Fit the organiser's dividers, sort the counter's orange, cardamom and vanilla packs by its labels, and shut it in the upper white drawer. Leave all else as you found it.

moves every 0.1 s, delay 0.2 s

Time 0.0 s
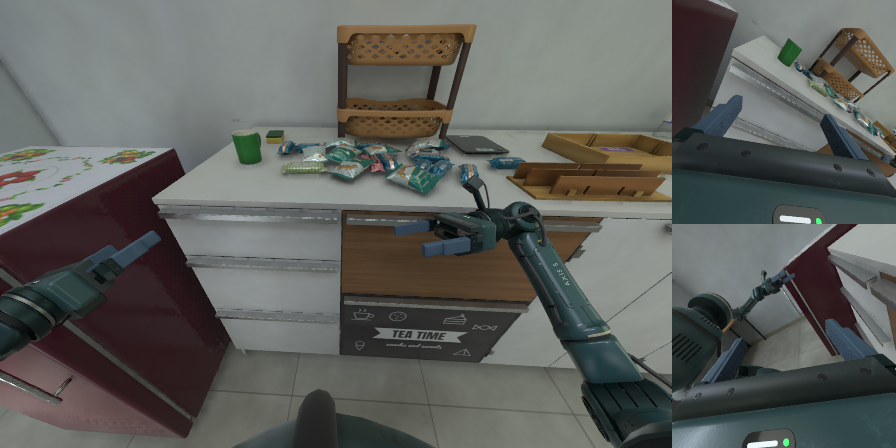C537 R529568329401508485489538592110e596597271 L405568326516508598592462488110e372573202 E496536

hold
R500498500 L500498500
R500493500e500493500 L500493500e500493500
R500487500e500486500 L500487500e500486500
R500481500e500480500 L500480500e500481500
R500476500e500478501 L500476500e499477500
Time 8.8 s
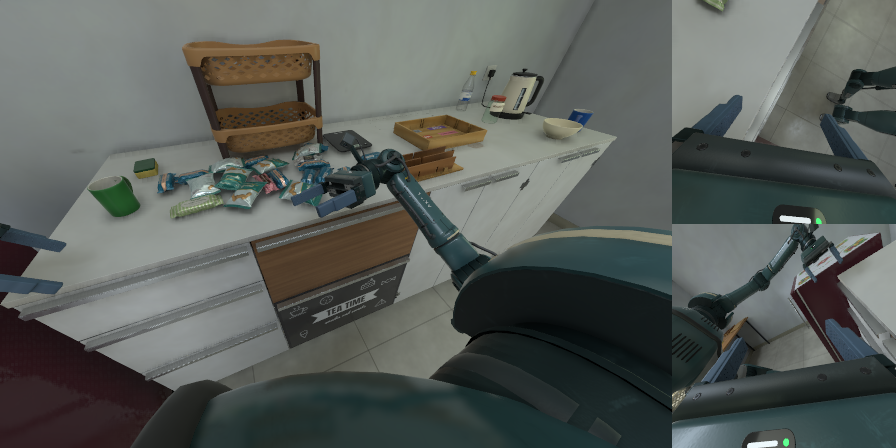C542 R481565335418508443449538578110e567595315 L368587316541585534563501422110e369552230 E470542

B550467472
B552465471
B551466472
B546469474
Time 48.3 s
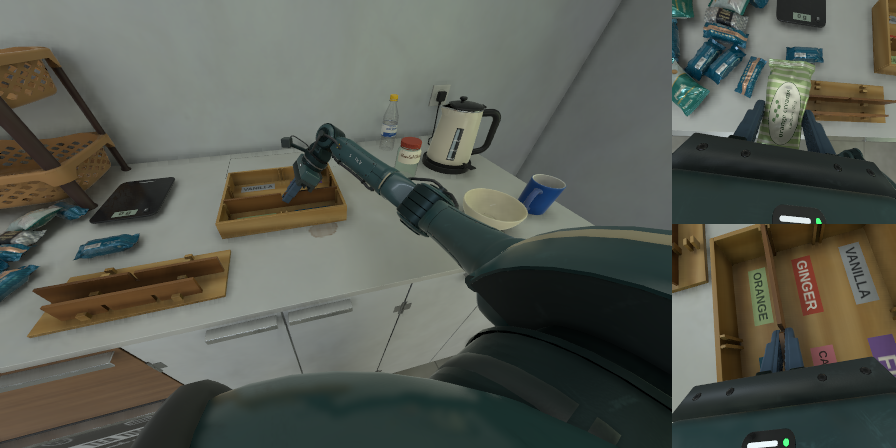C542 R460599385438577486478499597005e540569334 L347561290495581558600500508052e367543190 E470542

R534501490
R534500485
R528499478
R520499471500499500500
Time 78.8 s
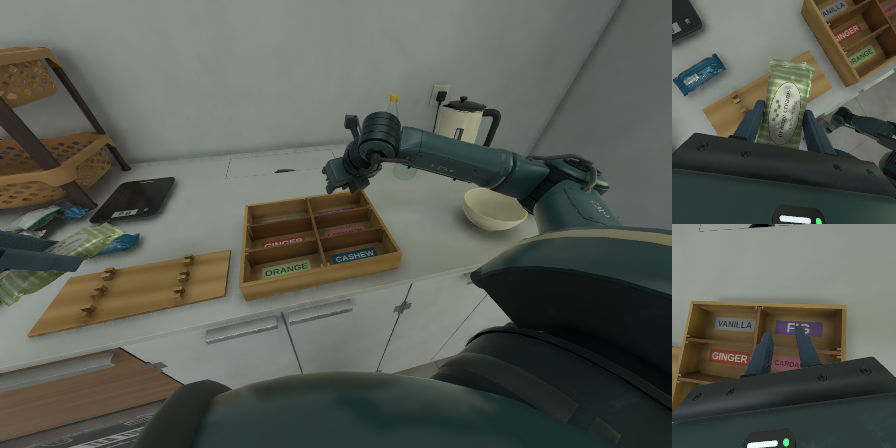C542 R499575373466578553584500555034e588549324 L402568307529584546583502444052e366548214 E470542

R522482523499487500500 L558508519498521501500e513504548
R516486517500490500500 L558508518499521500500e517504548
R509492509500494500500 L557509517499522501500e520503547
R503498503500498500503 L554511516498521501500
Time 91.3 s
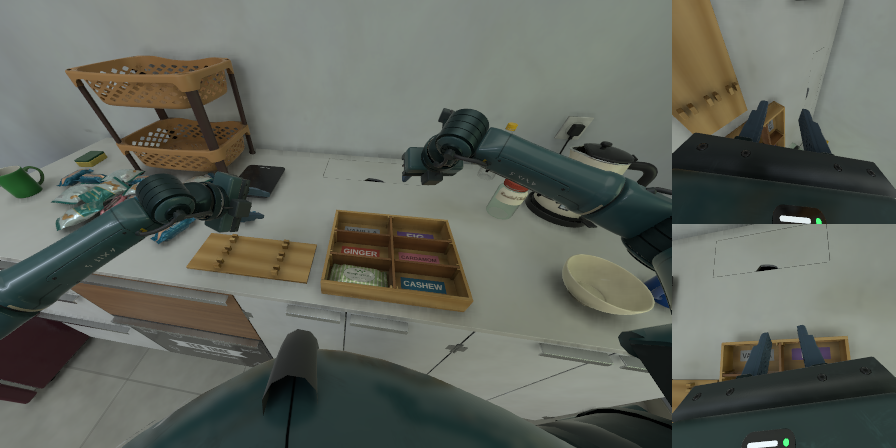C544 R547580375500577564600501500037e606553296 L453589357539561568531421553044e379571267 E492544

B503518504
B504520504
B504522504
B505524505
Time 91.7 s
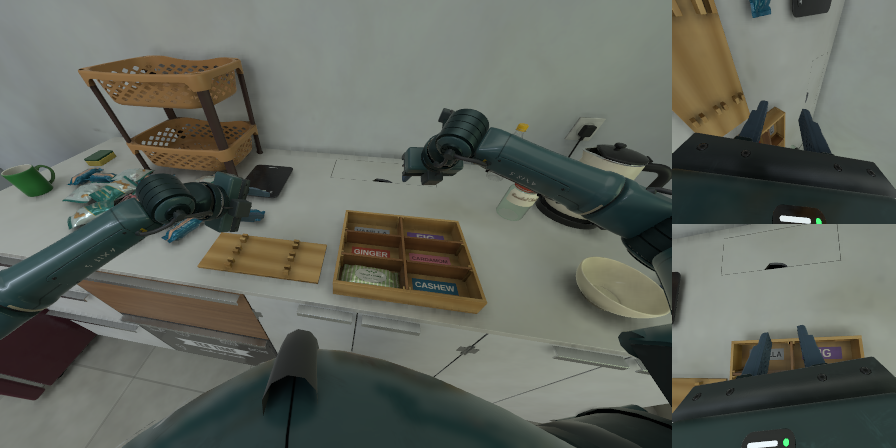C544 R547580375500577564600501500037e606553296 L453589357539561568531421553044e379571267 E492544

B505525505
B505526506
B505528506
B506530506
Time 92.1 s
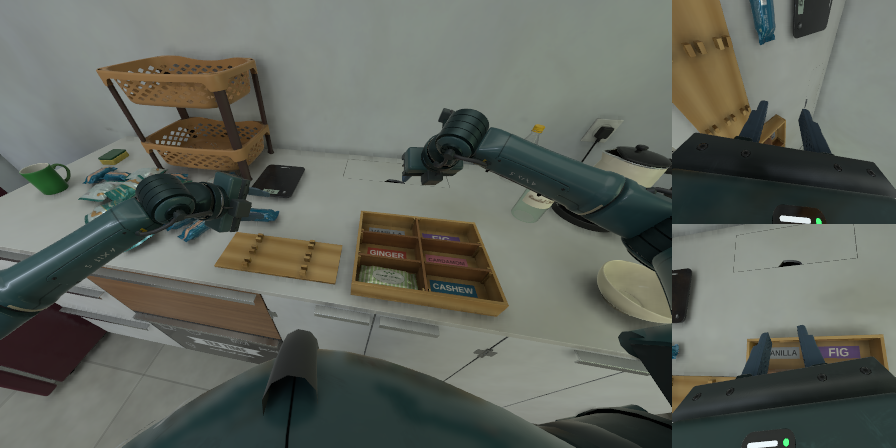C544 R547580375500577564600501500037e604553296 L453589357539561568531421553044e378571267 E492544

B506531506
B506532507
B506533508
B507535508
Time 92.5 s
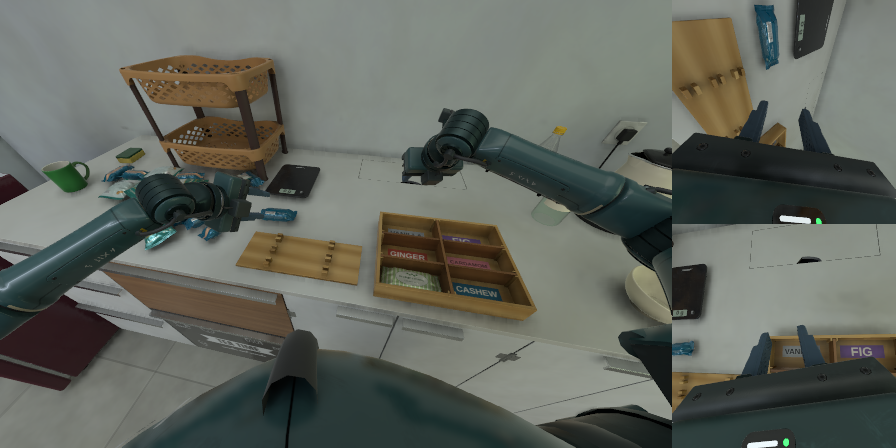C544 R547580375500577564600501500037e606553296 L453589357539561568531421553044e379571267 E492544

B507536507
B507537507
B507538508
B507539509
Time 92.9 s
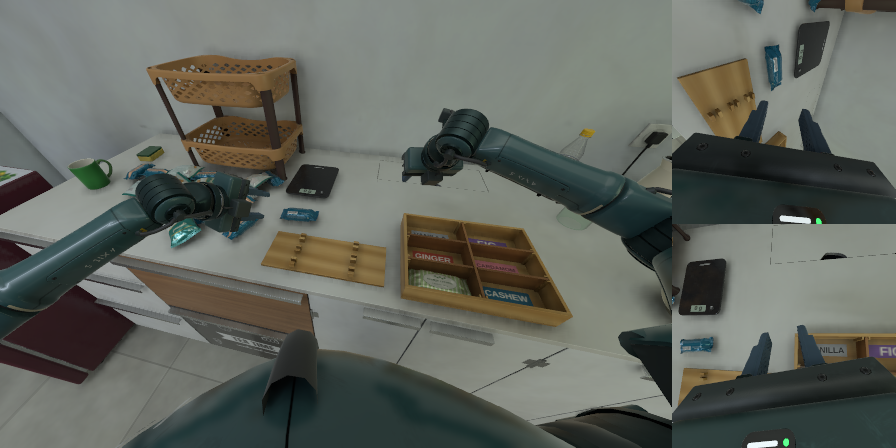C544 R547580375500577564600501500037e604553296 L453589357539561568531421553044e377571267 E492544

B507539508
B508540508
B508541508
B508541509
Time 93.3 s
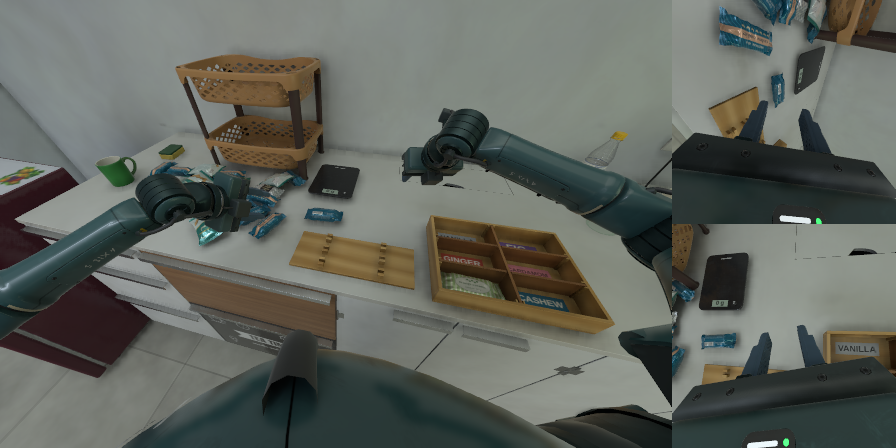C544 R547580375500577564600500500037e604553297 L453589357539561568531421553044e377571267 E492544

B508541509
B508542509
B508542509
B508542509
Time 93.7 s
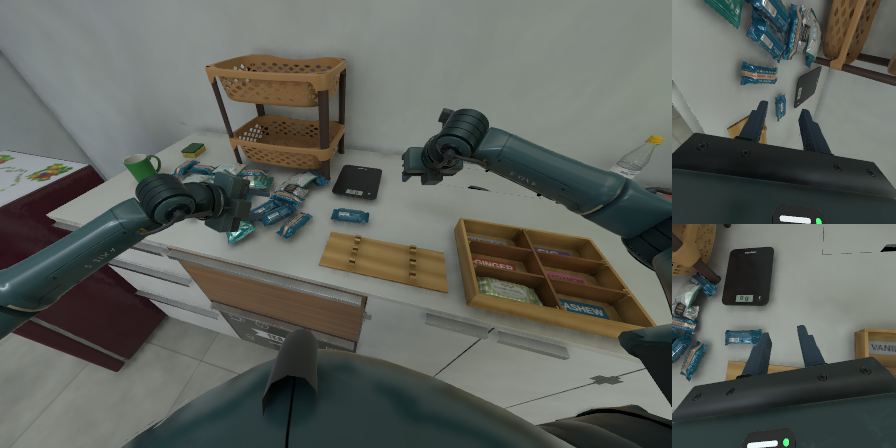C544 R547580375500577564600501500037e603553297 L453589357539561568531421553044e377571267 E492544

B508542509
B507542509
B507542509
B508541509
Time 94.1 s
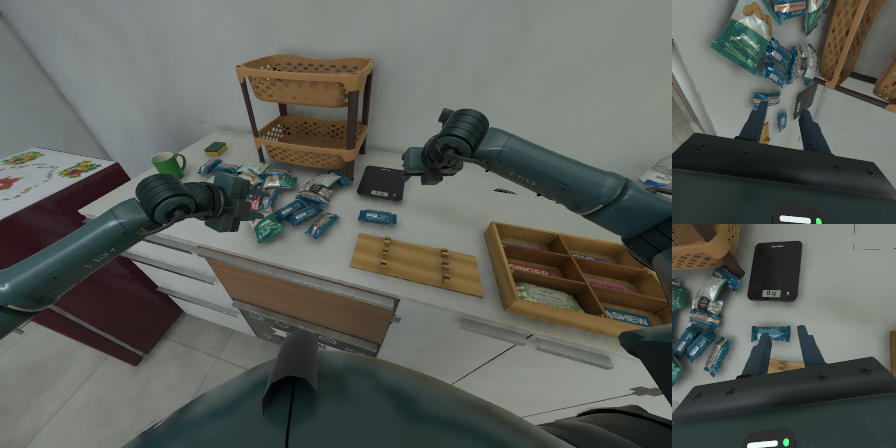C544 R547580375500577564600501500037e603553296 L453589357539561568531421553044e377571267 E492544

B508541508
B508541508
B508540508
B508539509
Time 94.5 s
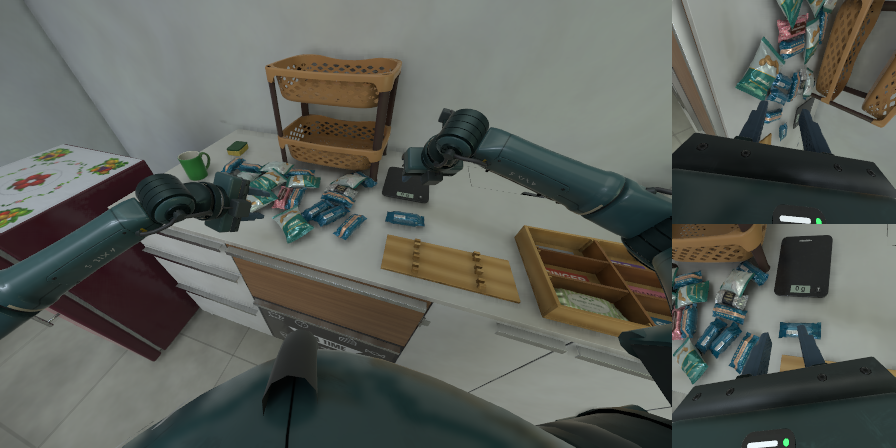C544 R547580375500577564600501500037e606553296 L453589357539561568531421553044e379571267 E492544

B507538508
B507538508
B507537508
B507536508
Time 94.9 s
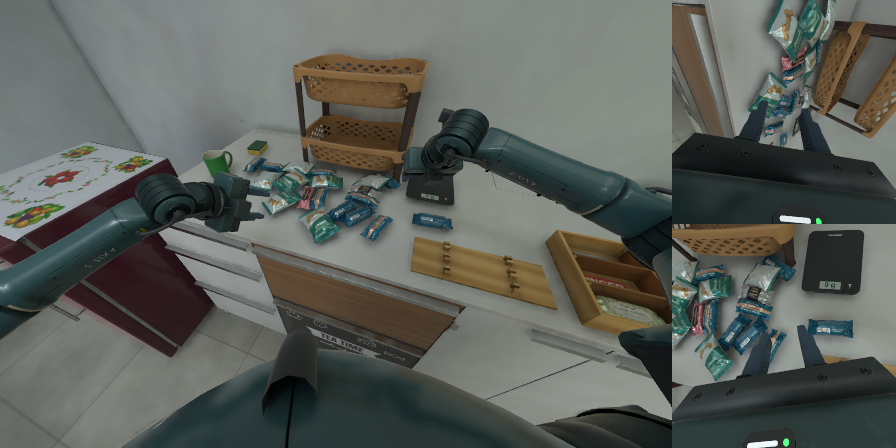C544 R547580375500577564600501500037e604553296 L453589357539561568531421553044e377571267 E492544

B506534507
B506533507
B506532507
B506531506
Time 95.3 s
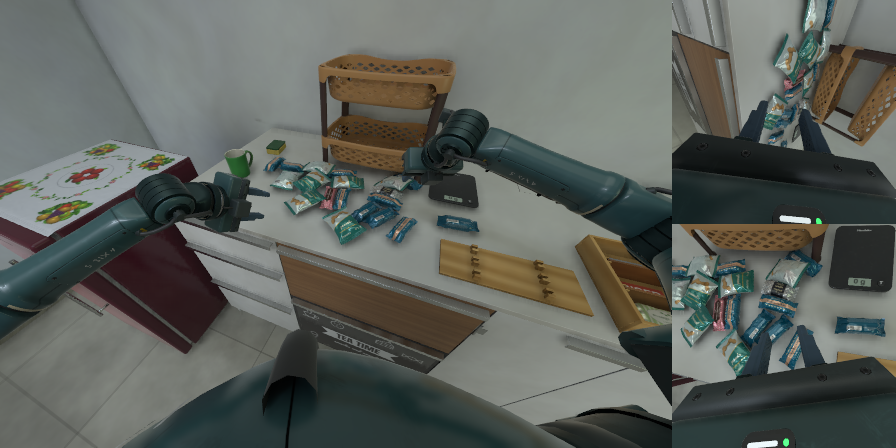C544 R547580375500577564600500500037e606553296 L453589357539561568531421553044e379571267 E492544

B506530506
B505528506
B505526506
B505524505
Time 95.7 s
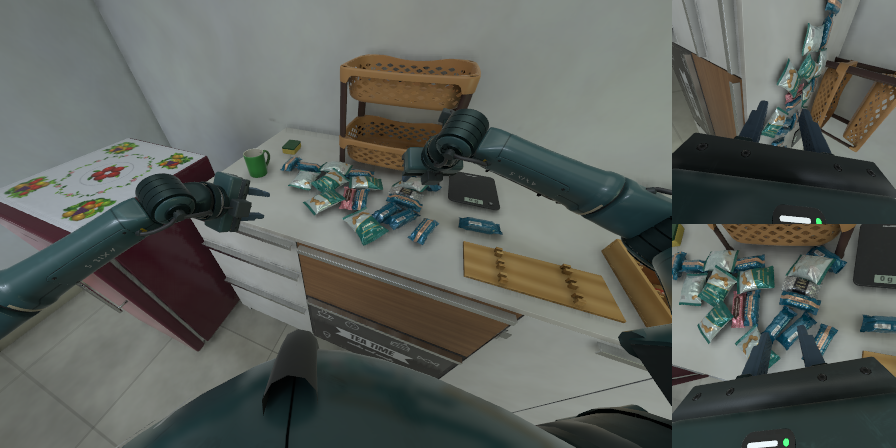C544 R547580375500577564600501500037e604553296 L453589357539561568531421553044e378571267 E492544

B505523505
B504522504
B504520504
B503518504
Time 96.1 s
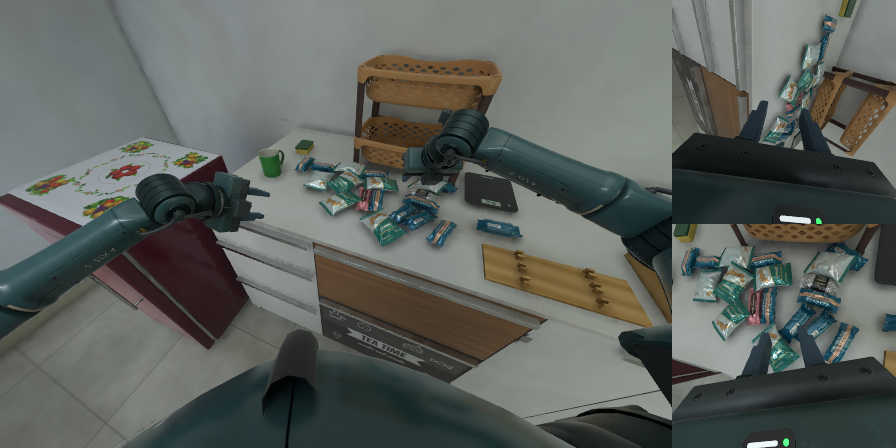C544 R547580375500577564600501500037e606553296 L453589357539561568531421553044e379571267 E492544

B503516504
B503514503
B502512502
B502510502
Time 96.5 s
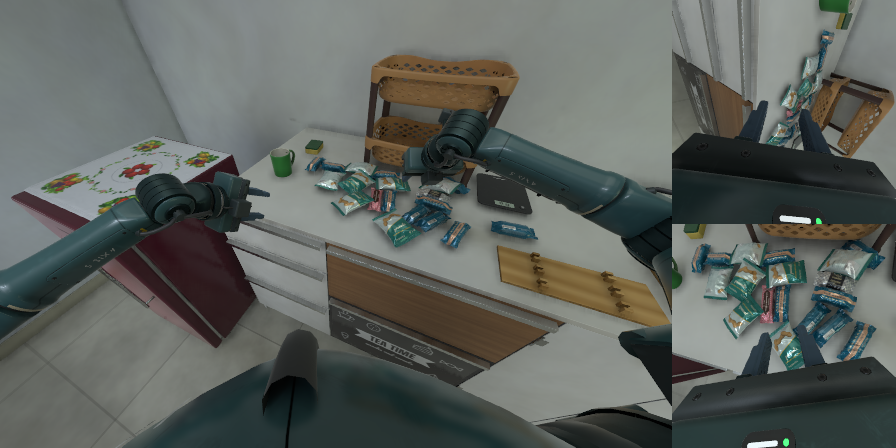C544 R547580375500577564600501500037e605553296 L453589357539561568531421553044e379571267 E492544

B502508502
B501506501
B500504501
hold
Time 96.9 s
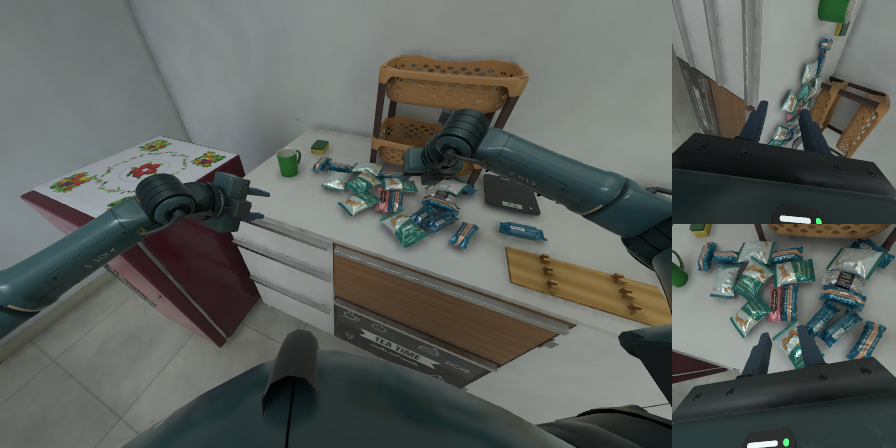C544 R547580375500577564600501500037e606553296 L453589357539561568531421553044e379571267 E492544

hold
hold
L502511503502500499500
L504523505505500497500
